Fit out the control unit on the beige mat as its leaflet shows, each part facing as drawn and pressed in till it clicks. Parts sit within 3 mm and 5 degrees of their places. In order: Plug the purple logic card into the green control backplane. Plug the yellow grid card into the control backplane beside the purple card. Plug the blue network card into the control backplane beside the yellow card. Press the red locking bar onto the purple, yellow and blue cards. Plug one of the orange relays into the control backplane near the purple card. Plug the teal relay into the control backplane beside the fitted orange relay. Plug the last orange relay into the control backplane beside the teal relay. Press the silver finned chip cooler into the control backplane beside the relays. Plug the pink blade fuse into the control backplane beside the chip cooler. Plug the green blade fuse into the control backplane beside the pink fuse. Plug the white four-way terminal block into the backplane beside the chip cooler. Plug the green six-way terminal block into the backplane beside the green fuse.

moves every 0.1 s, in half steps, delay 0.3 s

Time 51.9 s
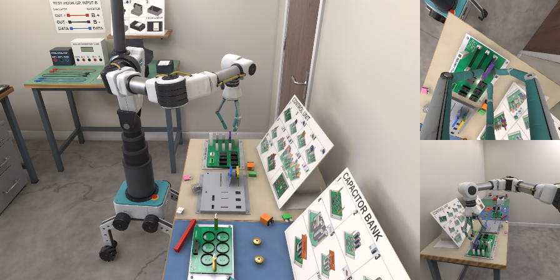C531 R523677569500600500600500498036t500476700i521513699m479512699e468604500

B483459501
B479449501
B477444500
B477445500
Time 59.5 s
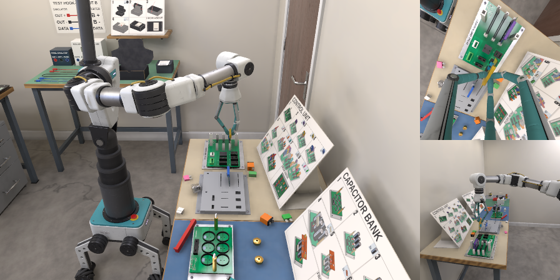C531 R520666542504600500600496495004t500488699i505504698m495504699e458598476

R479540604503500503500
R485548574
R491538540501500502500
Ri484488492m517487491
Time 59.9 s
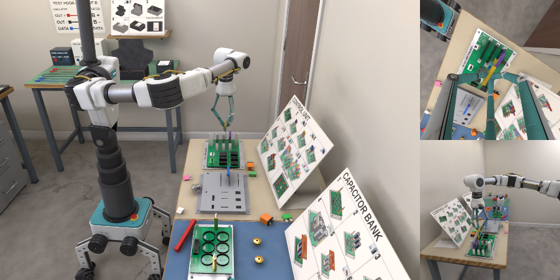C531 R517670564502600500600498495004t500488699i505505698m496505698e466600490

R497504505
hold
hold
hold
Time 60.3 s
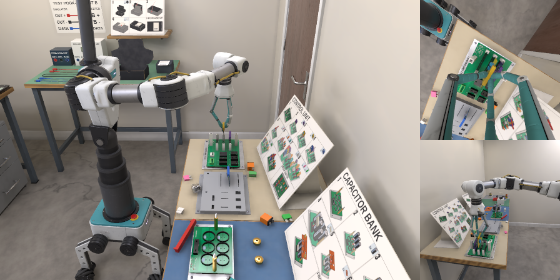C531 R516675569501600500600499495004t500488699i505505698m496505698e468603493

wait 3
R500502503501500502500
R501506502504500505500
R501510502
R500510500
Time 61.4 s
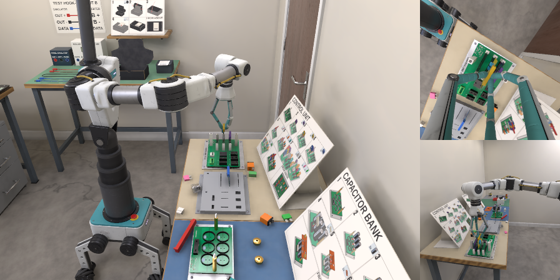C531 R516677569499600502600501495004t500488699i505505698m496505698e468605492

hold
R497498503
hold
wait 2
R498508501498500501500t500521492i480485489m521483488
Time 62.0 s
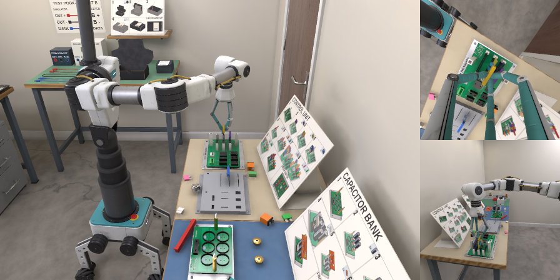C531 R516678569499600502600501495004t500488699i505504698m496504698e468605492

R498518501t500532485i467477478m534476477
R498526501t500537482i461474474m540473472
R500528503i462474474m540472472
R497526503
R497528503e502510499
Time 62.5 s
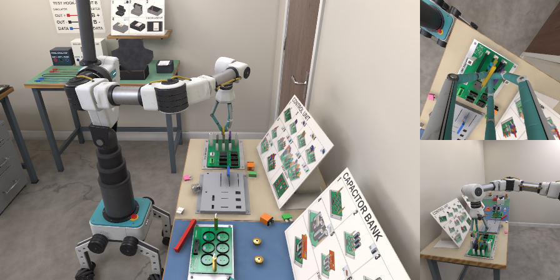C531 R516680569498600502600502495002t500489699i504504697m496504698e468606493

R497528503
R497528503i461475474
R497526503
R498532501m540474472
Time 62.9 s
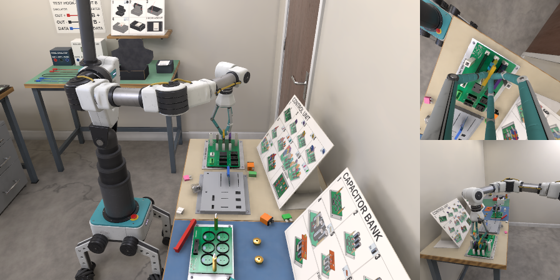C531 R516686569498600502600502495002t500489698i504505697m497504698e469608493

R498532501
hold
Rm540474473
hold
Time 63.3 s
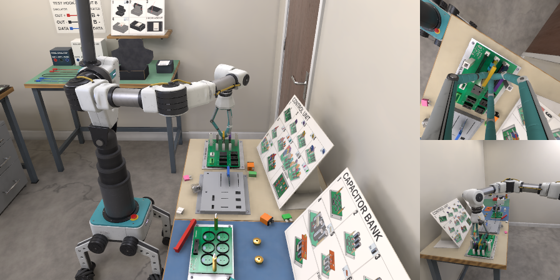C531 R515687569499600502600501495002t500490698i503505697m497505698e469609493

hold
R501518502t500529488i469479482m533478480
R500508503t500519493i480486490m522485489
R500502503t500507498i493495497m508495497
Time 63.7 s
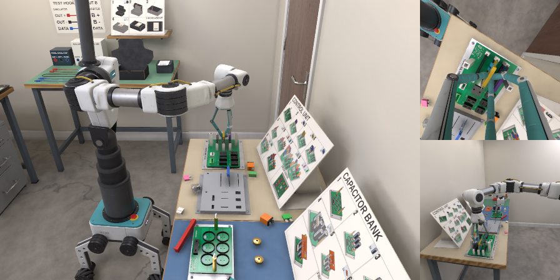C531 R515687569499600502600501495002t500490697i503505697m497505697e469609493

R500498503t500500499i500501500m500501500
R498498501t500500499i501501500m500501500
Rt500499500m499500500
Rt500499500i501500499m499500499
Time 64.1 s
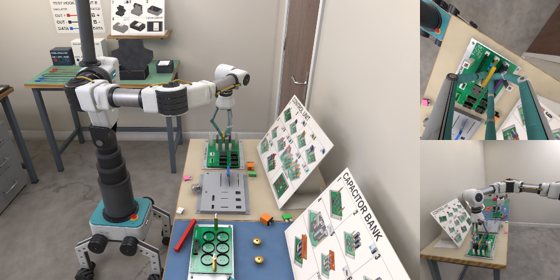C531 R516687569498600502600502495005t500488698i504506697m495506698e469609493

Rt500499500
Ri501501500m499500500
hold
hold
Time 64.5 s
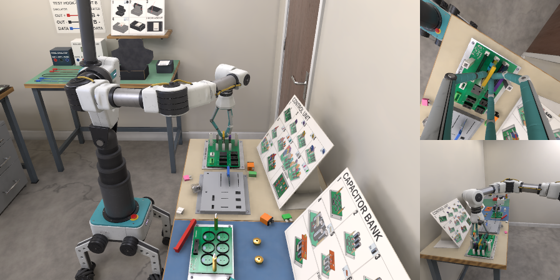C531 R516687569498600502600502495009t500486698i506507697m494507698e469609493

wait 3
R498474501
R498450494t500498500i503501500m497502500
R501438463t500496501i507502501m493503501
R502448426499500498500t500496501i507501502m493502501
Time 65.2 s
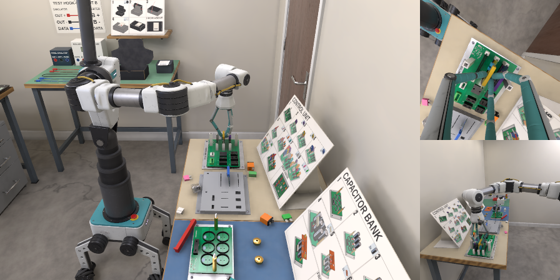C531 R516687569498600502600502495010t500485698i507507697m493507698e469609493

R504464391t500498501i505501502m495501501
R507478371t500500501i503500501
R509488364m498500500e447496412
R507494363i501500500e446500418
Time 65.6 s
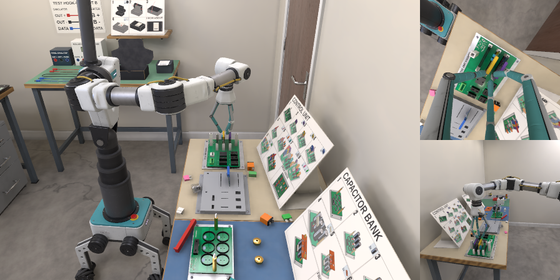C531 R516678561499600502600501495021t500481699i513509699m486509699e467605488

R507498363497500500500m499500500
R506502364
R507506363
R507512368499500498500
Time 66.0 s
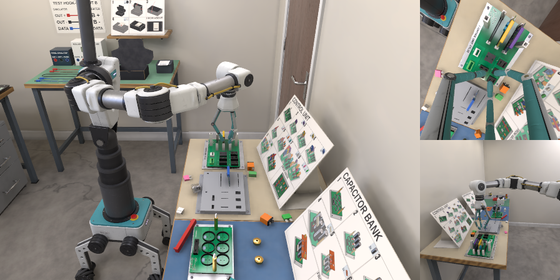C531 R518676537499600502600501495024t500482699i515509699m484509699e458604473

R506520387
R505526414
R501520450497500500500
hold
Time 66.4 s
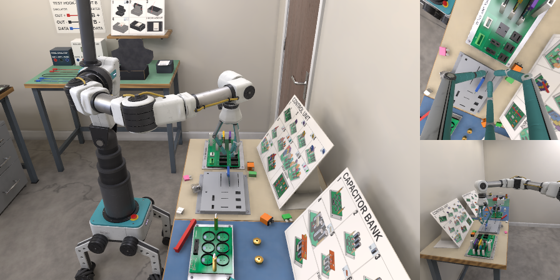C531 R519679512500600501600500495024t500482699i516509699m484509699e446607459

R499500496
hold
hold
hold
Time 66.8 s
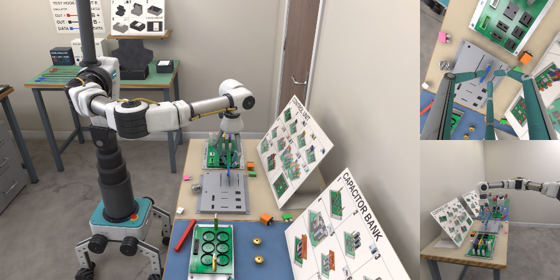C531 R520681505500600501600500495024t500482699i516509699m484509699e444608457

hold
R490504503498500488500
R485512504499500480500
R483520504498500478500
R487524503499500486500
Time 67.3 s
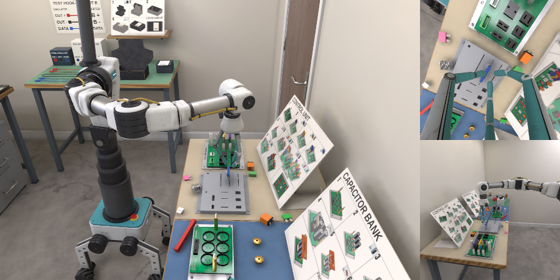C531 R520682505501600500600499495024t500482699i516509699m484509699e444608457

R493528503499500493500e490510490
R497528503e497510497
R498520501e499506498
R498512501t500503500i498499500m502499500
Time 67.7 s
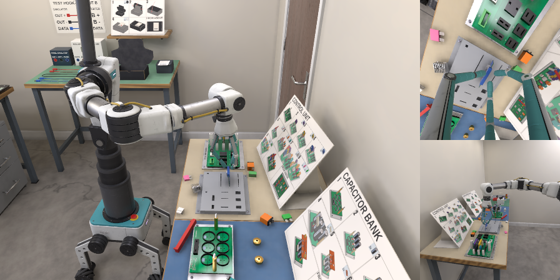C531 R518685505511599499599489495024t500482699i516509699m484509699e439610453

Rt500505500i496498500m504498500
Rt500505500i496498500m504498500
Rt500505500i496498500m504498500
Rt500505500i496497500m504498500
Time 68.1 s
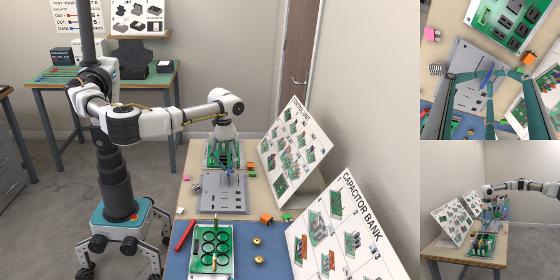C531 R518689505511599499599489496021t500484699i514508699m485509699e439610452

Rt500500499i500499500m504497500
Rt500499500m504497500
Rm505496500
Rt500501500m505496500
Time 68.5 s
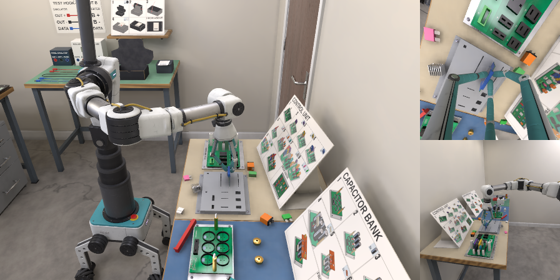C531 R518689505511599499599489495013t500487700i511507700m490507700e439610452

Rm506496499
Rt500505498i495498498m505496497
Rt500512496i487493495m512492494
Rt500517494i481489492m519488490
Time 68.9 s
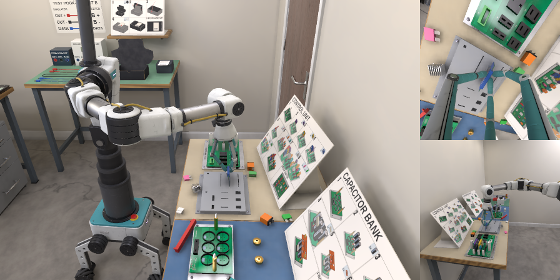C531 R518689505511599499599489495011t500486700i512506700m493505701e439610452

Rt500518494i484489493m520486490
Rt500518493i486489493
Rm518486490
hold
hold
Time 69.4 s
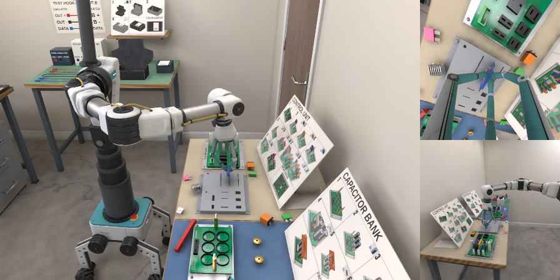C531 R518689505511599499599489495004t500488699i506505698m497505699e439610452

R498472504
R498444507t500517494m517485490
R495416525500500503500
R491408549
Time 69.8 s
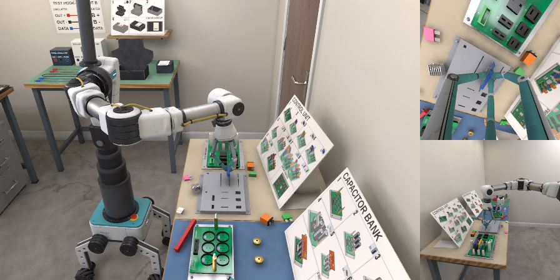C531 R518689505511599499599489495004t500488699i506505698m497505699e439610452

R487414583499498506500
R484428608499498506500i487488493m516484490
R481444626499500506500e556470560
R480460634499500506500e554470564
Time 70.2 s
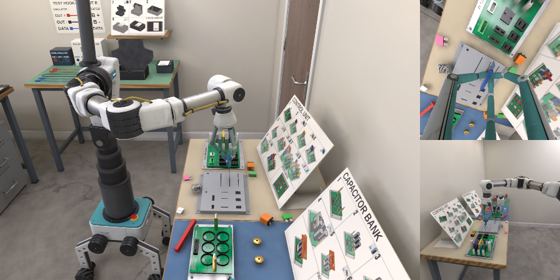C531 R517676510510599500599490495004t500488699i506505698m497505699e440606454

R478472638501500504500
R477482640501500504500
R475494641501500504500m515483491
R477504640502500506500
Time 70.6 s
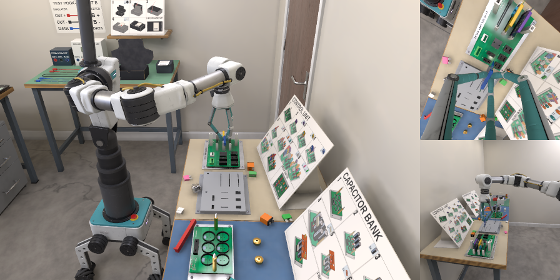C531 R514667533507600499600493496004t500488699i506504698m497504699e452599467

R478516638502500506500
R479526630502500506500e549510586
R482540605501498504500e539512574
R488548574501498504500e528520554
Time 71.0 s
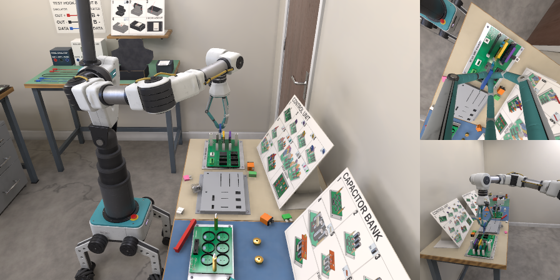C531 R511667554504600500600496496004t500488699i506504698m497504699e460598478

R493536539
R495520517501500502500i488489494m515482491
hold
hold
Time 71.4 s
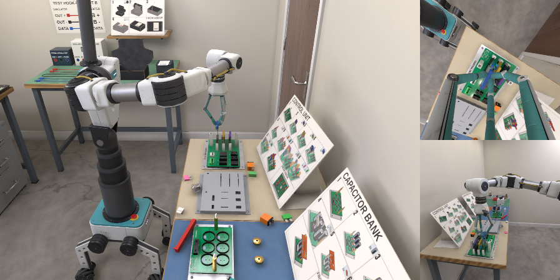C531 R508674572500600500600500497004t500488699i506504698m497504699e468601493

hold
hold
hold
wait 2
R498500501498506501500i489489495m514482491
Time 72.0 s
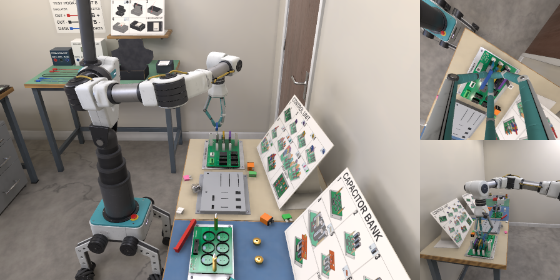C531 R508675572500600501600500497004t500488699i506504698m497504699e468601493

R500504500497510503500
R501508502
R500512503
R497512503
R497512503
hold
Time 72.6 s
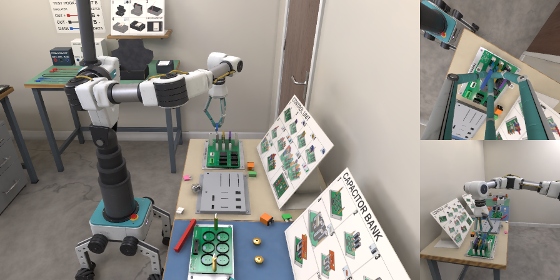C531 R508676572499600500600501493004t500488699i506504698m497504699e468602493

hold
Rt499519493i490489495m513481491
hold
hold
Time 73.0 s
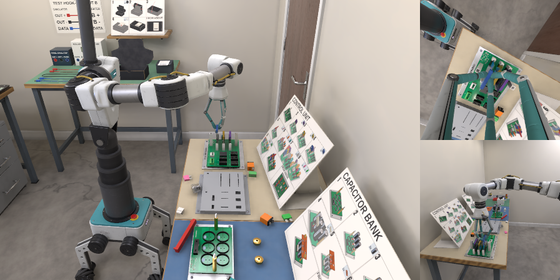C531 R508678572499600499600501492004t500488699i506504698m497504699e468603494

R498508501t499530486i479483488m524474483
R498518501t499540479i466476478m536468472
R498526501t499541479m537468472
R497526503t499538481i467475478m537467471
R497526503
